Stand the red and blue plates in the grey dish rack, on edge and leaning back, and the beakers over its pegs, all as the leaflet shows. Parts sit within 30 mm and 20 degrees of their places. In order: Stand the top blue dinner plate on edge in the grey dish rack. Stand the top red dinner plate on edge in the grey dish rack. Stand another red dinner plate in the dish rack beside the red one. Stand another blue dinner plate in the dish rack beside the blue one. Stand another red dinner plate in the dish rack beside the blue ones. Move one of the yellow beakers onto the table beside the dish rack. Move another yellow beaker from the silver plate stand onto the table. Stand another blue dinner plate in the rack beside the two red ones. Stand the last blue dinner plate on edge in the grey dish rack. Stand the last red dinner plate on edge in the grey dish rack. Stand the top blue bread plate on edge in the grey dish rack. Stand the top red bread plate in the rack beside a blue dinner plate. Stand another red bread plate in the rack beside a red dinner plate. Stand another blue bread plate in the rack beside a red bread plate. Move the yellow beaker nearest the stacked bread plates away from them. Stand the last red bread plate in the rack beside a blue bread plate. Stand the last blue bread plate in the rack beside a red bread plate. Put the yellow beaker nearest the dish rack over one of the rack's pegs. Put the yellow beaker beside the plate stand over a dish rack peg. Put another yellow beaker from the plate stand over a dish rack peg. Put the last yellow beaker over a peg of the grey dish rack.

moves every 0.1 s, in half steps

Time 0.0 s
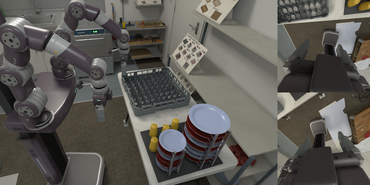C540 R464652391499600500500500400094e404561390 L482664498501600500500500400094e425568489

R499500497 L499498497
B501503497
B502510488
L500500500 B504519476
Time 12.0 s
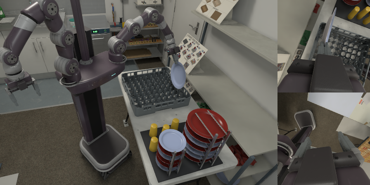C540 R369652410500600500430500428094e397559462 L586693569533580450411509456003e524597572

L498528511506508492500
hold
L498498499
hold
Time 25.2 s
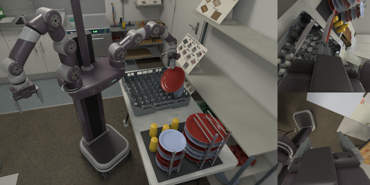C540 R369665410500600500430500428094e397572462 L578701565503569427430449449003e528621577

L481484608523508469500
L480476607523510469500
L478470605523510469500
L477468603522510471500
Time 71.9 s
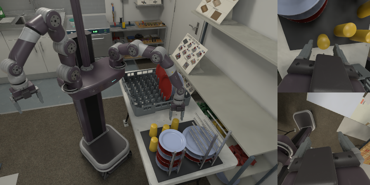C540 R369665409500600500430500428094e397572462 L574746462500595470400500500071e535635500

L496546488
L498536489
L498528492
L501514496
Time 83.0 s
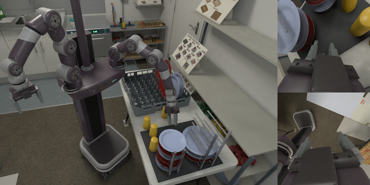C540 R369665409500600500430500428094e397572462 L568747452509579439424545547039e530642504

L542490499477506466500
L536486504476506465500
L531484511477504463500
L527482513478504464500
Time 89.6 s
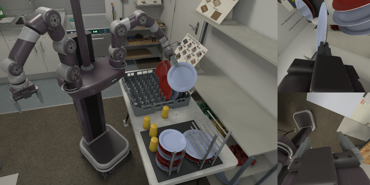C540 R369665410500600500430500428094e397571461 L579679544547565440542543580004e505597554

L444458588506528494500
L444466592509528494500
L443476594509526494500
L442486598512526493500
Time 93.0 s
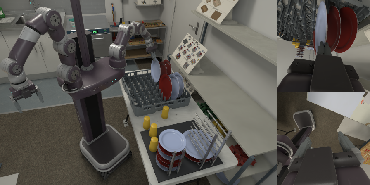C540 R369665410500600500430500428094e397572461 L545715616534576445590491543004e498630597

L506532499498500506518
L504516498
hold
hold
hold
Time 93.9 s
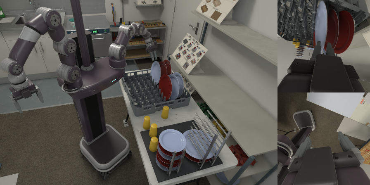C540 R369665410500600500430500428094e397571461 L545713620533577445590493544022e498632599

L539430481482480502500
L568442452477480502500
L584462431480482501500
L588482422480486501500
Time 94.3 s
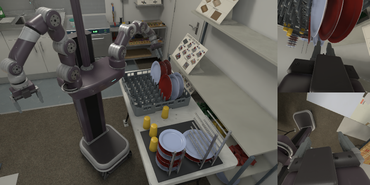C540 R369665410500600500430500428094e397572461 L559701610540569440582502557022e502627595

L587490416480488501503
L584498414482488502500
L580500412483490501500
L575502408484490502500
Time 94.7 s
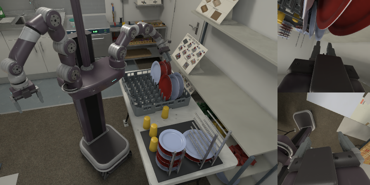C540 R369665410500600500430500428094e397572461 L576701593544561434578511562025e511627589

L572502406484490502500
L570502402484490502500
L565502402484490502503
L562502399484490502500
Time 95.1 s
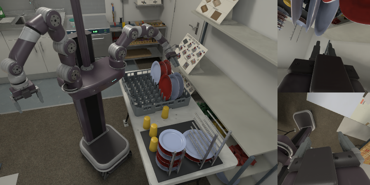C540 R369665410500600500430500428094e397572461 L589702575547556431574518565026e519628580

L557502399484490502503
L554504394483490503500
L547504392482488505500
L541506391482488505500
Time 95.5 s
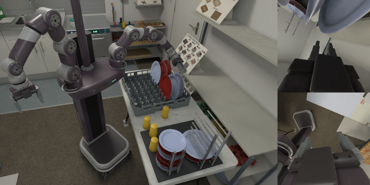C540 R369665410500600500430500428094e397572461 L601703554550549429568528567029e526629570

L535506389481488507500
L527506386483490508500
L522508387482490509503
L515510383482488509500
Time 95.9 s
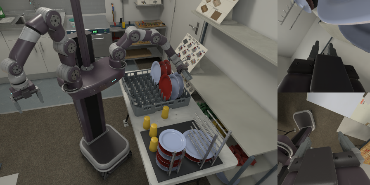C540 R369665410500600500430500428094e397571461 L608704528553542426560543567032e531630558

L507516385481488511500
L497522385481488514500
L488528389480488516503
L481532391479488517500
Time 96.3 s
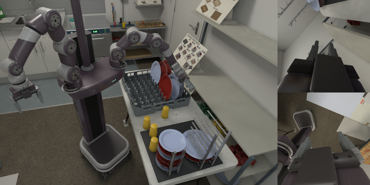C540 R369665409500600500430500428094e397571461 L608709505555537425549558565035e533633545

L473538393478488519500
L466544396480488520500
L461548400478488522500
L453552404477488523500
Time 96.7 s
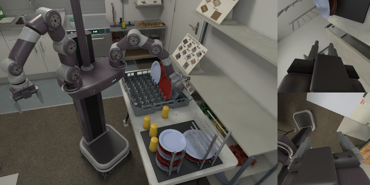C540 R369665409500600500430500428094e397572462 L602718484556533424534574558035e533638532

L451554407478486522500
L448556412478486522500
L444556415477486523500
L442558418477486523500
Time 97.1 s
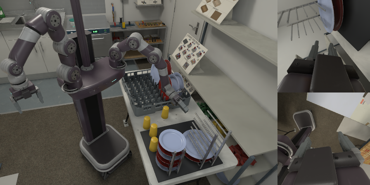C540 R369665409500600500430500428094e397572462 L592729465559530425515587547035e531647519

L442556421476484522500
L443558424476482522500
L449558428474480521500
L461558436473480518500
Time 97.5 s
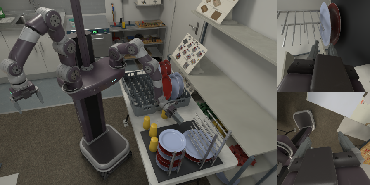C540 R369665409500600500430500428094e397571462 L582741449564526427496595531035e525659505

L476552446475480517500
L489542462478480514500
L498530477483484511500
L499516490489492505500
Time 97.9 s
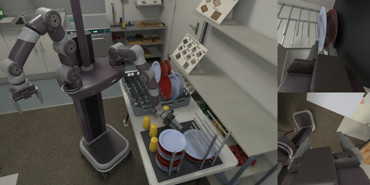C540 R369665409500600500430500428094e397571462 L580749442570522432485598516035e519671497

L498508499496496502500
L497502501
hold
hold
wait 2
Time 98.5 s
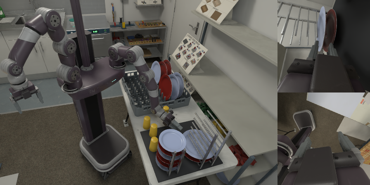C540 R369665409500600500430500428094e397572461 L580750441571522432484598515035e518673496

hold
L498498506
hold
L499498504
hold
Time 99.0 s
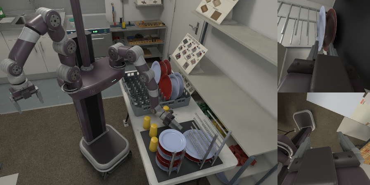C540 R369665409500600500430500428094e397572461 L580750442571522433484598515035e519673497

hold
L514502486500500500491
L529504471
L532506466
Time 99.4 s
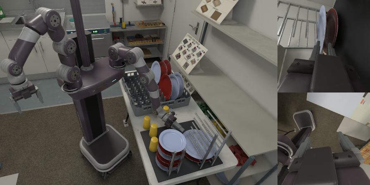C540 R369665409500600500430500428094e397572461 L584750438571521432485598515026e519675496

L528506473
L522504481
L516502487
L507500493
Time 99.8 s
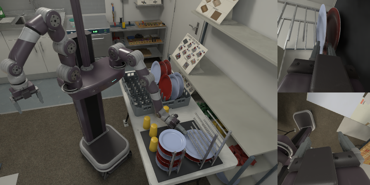C540 R369665409500600500430500428094e397572461 L588752434570522432484598515026e519680495

hold
hold
L501498503500500500474
L502498501
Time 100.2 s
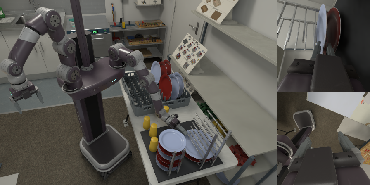C540 R369665409500600500430500428094e397572461 L588752434570522432484598515022e519680495

hold
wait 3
L499498502
L501496503
L502488511502498501500
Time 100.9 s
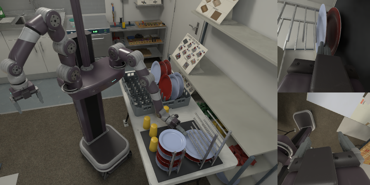C540 R369665409500600500430500428094e397572461 L589752433570522432484598515004e519680495

L509478525502496501500
L520480547500488500500
L532486564498478499500
L536494576498468499500
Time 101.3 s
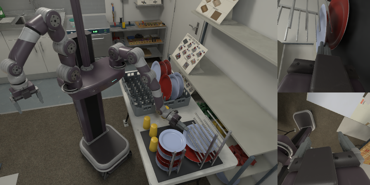C540 R369665409500600500430500428094e397572461 L593749444577524441481597514004e521675497

L537492578500464500500
L536492572502462501500
L535492564501462503500
L535494559501462503500
